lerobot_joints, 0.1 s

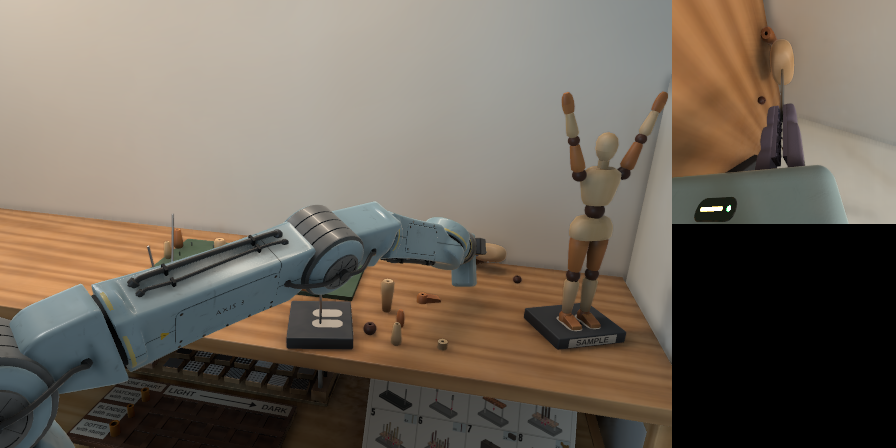R joints 39 78 21 34 59 8 -12, 826 -462 96, 88 -31 -36, 42 13 90, 3. Torso joints 468. Camera -297 -430 541, 91 22 -34, 24 -97 2
{"j1.pos": 39.3, "j2.pos": 78.3, "j3.pos": 20.8, "j4.pos": 34.5, "j5.pos": 58.9, "j6.pos": 7.9, "j7.pos": -12.2, "grip.pos": 4, "t1.pos": 467.8}

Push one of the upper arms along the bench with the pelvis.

{"j1.pos": 36.0, "j2.pos": 79.0, "j3.pos": 14.4, "j4.pos": 30.7, "j5.pos": 57.1, "j6.pos": 9.5, "j7.pos": -9.3, "grip.pos": 0, "t1.pos": 467.8}
